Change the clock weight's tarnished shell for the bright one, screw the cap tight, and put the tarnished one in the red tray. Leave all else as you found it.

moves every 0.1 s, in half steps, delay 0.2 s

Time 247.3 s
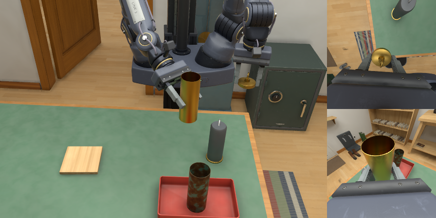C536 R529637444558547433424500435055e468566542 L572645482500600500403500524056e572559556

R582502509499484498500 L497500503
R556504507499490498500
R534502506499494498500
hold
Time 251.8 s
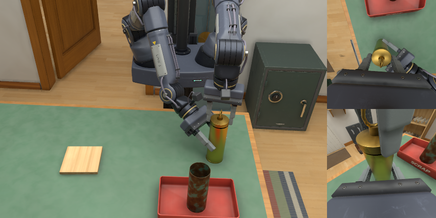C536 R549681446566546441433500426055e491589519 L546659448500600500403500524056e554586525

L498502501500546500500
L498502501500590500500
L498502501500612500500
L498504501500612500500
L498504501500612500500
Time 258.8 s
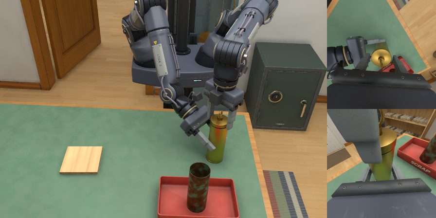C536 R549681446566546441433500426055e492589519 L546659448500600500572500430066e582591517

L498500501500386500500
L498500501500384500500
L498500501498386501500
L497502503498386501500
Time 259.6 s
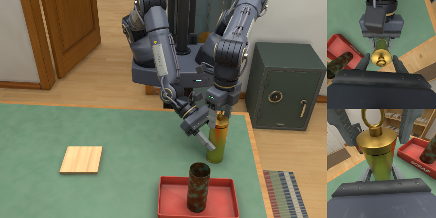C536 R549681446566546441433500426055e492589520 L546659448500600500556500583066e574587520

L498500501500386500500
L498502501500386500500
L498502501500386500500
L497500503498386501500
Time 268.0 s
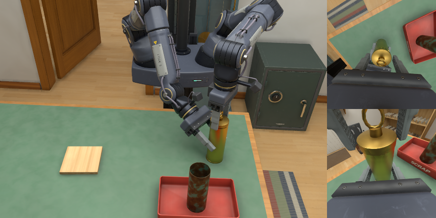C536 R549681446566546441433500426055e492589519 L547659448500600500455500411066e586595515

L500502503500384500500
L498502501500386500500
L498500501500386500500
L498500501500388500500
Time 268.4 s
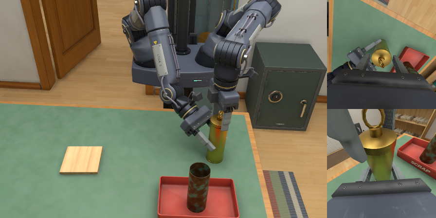C536 R549681446566546441433500426055e492589519 L547659448500600500534500406066e584593517

L498500501500384500500
L497500503500384500500e488494505
L498500501500386500500
L498502501500388500500
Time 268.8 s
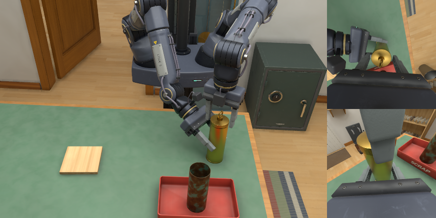C536 R549681446566546441433500426055e492589519 L546659448500600500591500459066e581590518

L498500501500386500500
L497500503500386500500
L497500503500384500500
L498502501500384500500
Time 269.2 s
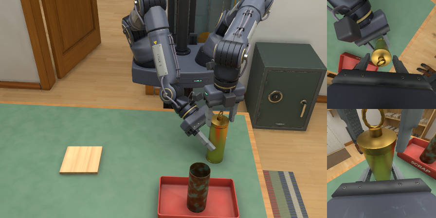C536 R549681446566546441433500426055e492589520 L546659448500600500593500538066e578589519

L498502501500386500500
L498502501500386500500
L498502501500388500500
L498502501500386500500
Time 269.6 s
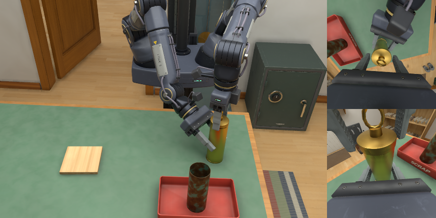C536 R549681446566546441433500426055e492589520 L546659448500600500535500594066e574587520

L498500501500388500500e488494505
L497500503499386498500
L500500503499396498500
L497502503500422500500
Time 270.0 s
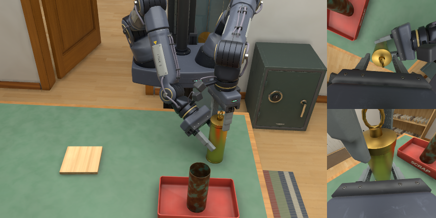C536 R549681446566546441433500426055e492589520 L546659448500600500448500585066e569586521

L498502501500448500500
L498502501500460500500
L500502503500462500500e475496508
L498502504500462500500e441498514
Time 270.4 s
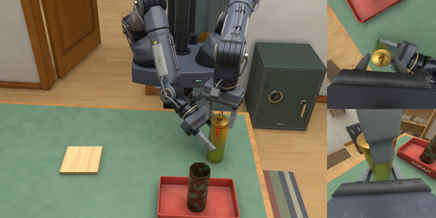C536 R549681446566546441433500426055e492589520 L546659448500600500414500551066e567586522

L496500501500468500500e426502515
hold
hold
L500502503499500498500
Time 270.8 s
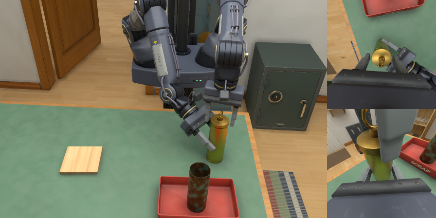C536 R549681446566546441433500426055e492589520 L546659448500600500404500527066e557586524

hold
L498500501
L500500500500500500460
L498502501500500500460
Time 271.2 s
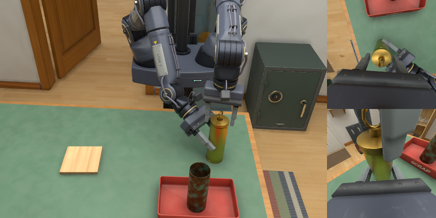C536 R549681446566546441433500426055e492589519 L546659448500600500403500525066e555585525

L497502503500500500460
hold
hold
L498500501500500500490
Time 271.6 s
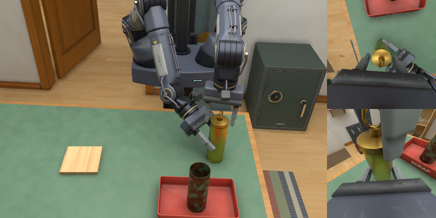C536 R549681446566546441433500426055e492589519 L546659448500600500403500525066e556585524

L498500501500518500490
L498500501500558500490
L498500501500594500500
L498500501500612500500
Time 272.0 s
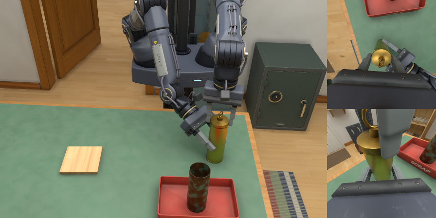C536 R549681446566546441433500426055e492589519 L546659448500600500404500529057e556585524

L498500501500616500500
L498500501500614500500
L498500501500612500500
L498500501500614500500
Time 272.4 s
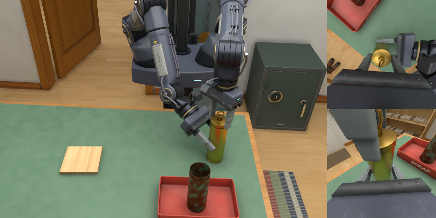C536 R549681446566546441433500426055e492589519 L546659448500600500457500590057e561585523

L498500501500612500500
L498500501500616500500
L498500501500614500500
L498502501500614500500
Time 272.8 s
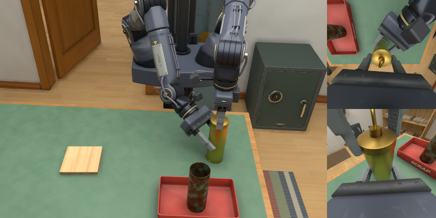C536 R549681446566546441433500426055e492589519 L546659448500600500526500597057e564585523

L498502501500614500500
L498502501500616500500
L498502501500616500500
L498502501500614500500
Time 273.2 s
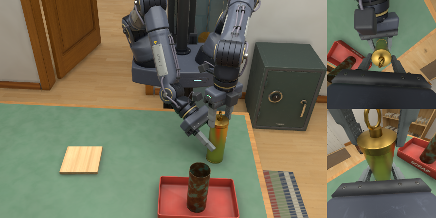C536 R549681446566546441433500426055e492589519 L546659448500600500587500549057e569585522

L498502501500614500500
L498502501500612500500
L498502501500614500500
L498502501499614498500
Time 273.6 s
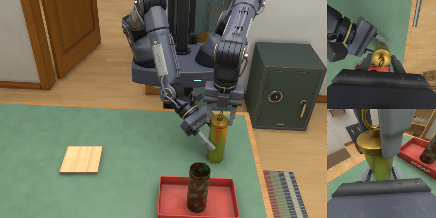C536 R549681446566546441433500426055e492589519 L546659448500600500592500460057e574587520

L498502501499614498500
L498502501499616498500
L498502501499614498500
L498502501500614500500
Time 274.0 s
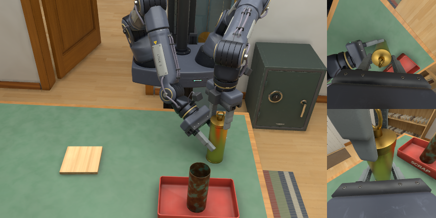C536 R549681446566546441433500426055e492589519 L546659448500600500543500410057e576588519

L498502501500612500500
L498502501500614500500
L498502501498616501500
L498502501498612501500
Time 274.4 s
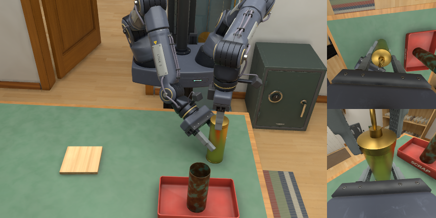C536 R549681446566546441433500426055e492589519 L546659448500600500455500411057e580591518

L498502501500614500500
L498502501500614500500
L498502501498602501500
L498502501498570501500
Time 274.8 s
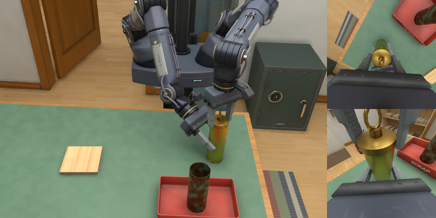C536 R549681446566546441433500426055e492589519 L546659448500600500408500461057e582592517

L498502501500542500500
L498502501500528500500
L498502501500526500500
L498502501500526500500
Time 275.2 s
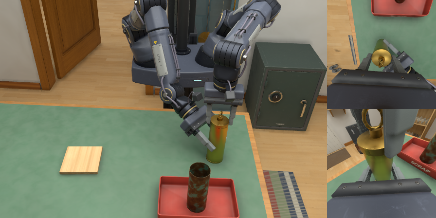C536 R549681446566546441433500426055e492589519 L546660448500600500401500513057e584593516

L498502501500526500500
L498502501500526500500e510510497
L497504503500526500500e530534485
L500502503500520500500e535544483
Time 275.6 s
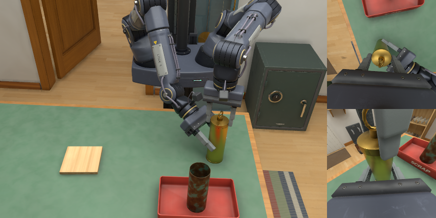C536 R549681446566546441433500426055e492589519 L546660448500600500405500532057e584594516

hold
hold
hold
L498502501500500500510
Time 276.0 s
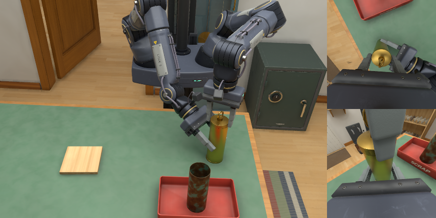C536 R549681446566546441433500426055e492589520 L546659448500600500410500544057e589600513

hold
hold
hold
hold
hold
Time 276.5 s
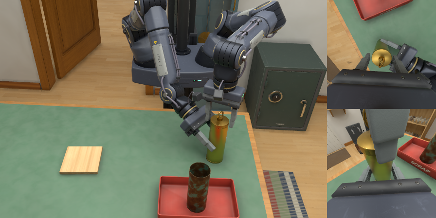C536 R549681446566546441433500426055e492589520 L547660448500600500410500545067e589600513

L497500503500476500500
L497500503500432500500
L498500501498398501500
L498500501498386501500e495490504
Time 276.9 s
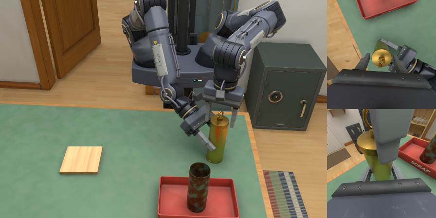C536 R549681446566546441433500426055e492589520 L546660448500600500406500534067e589600513

L497500503500388500500
L497500503500388500500
L498500501500388500500
L500502503500388500500
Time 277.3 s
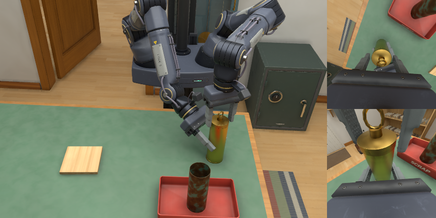C536 R549681446566546441433500426055e492589520 L546660448500600500410500456067e588598514

L498502501500386500500
L498500501500386500500
L498500501500386500500e491492502
L497500503500388500500
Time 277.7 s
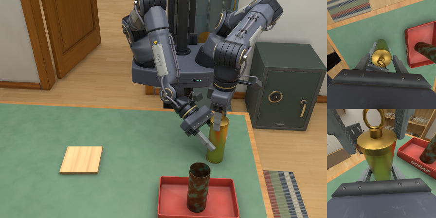C536 R549681446566546441433500426055e492589520 L547660448500600500470500405067e586595516

L500502503500388500500
L497500503500384500500
L497500503500388500500
L498500501500388500500
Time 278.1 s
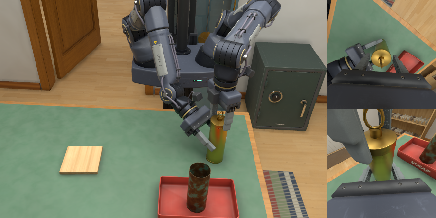C536 R549681446566546441433500426055e492589520 L547659448500600500549500413067e584593517

L498500501500388500500
L498502501500386500500
L498502501498386501500
L498500501498388501500e491492505
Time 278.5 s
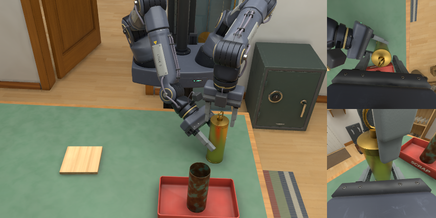C536 R549681446566546441433500426055e492589520 L546659448500600500597500475067e580591518

L498500501500386500500
L497500503501386502500
L497500503500384500500
L500500503500386500500
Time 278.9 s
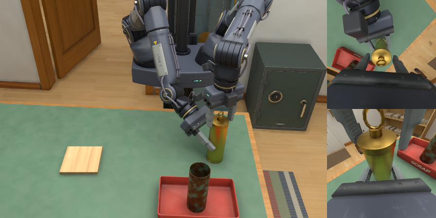C536 R549681446566546441433500426055e492589520 L546659448500600500585500552067e578589519

L498502501500388500500
L498502501500386500500
L497500503500386500500
L498500501500388500500
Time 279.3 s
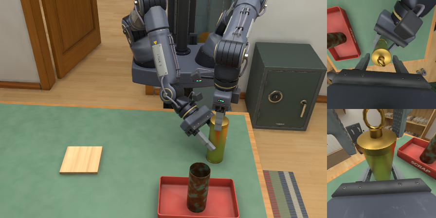C536 R549681446566546441433500426055e492589520 L547659448500600500520500598067e574587520

L498500501500386500500e485494504
L498502501500388500500
L498502501500402500500
L498502501500432500500
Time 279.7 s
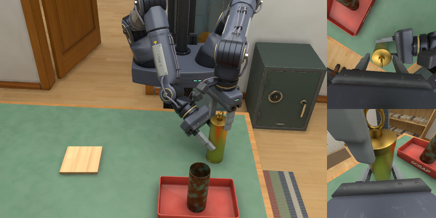C536 R549681446566546441433500426055e492589520 L546659448500600500443500582067e570586521

L498500501499452498500
L497500503499462498500
L498502504500462500500e464496510
L500504503500462500500e428500514
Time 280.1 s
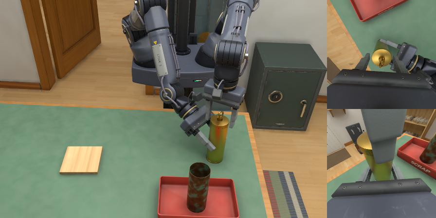C536 R549681446566546441433500426055e492589520 L546659448500600500411500547067e567585522

L497500500500472500500e431504514
hold
hold
hold
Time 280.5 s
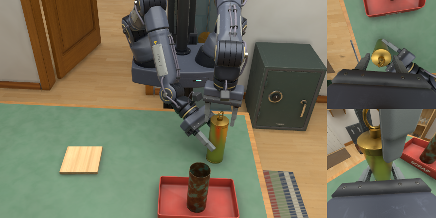C536 R549681446566546441433500426055e492589520 L546659448500600500403500525067e556586524

hold
R498504501501500502490 L498500501500500500460
L497500503500500500460
L497500503500500500460
L497502503499500498460
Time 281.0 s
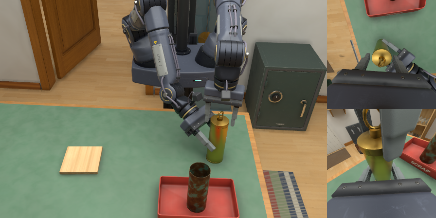C536 R549681446566547441433500426055e492589520 L546659448500600500403500525067e556586524

L498500501499500498490
L500500503500528500490
L500500503500570500490
L500502503500602500500
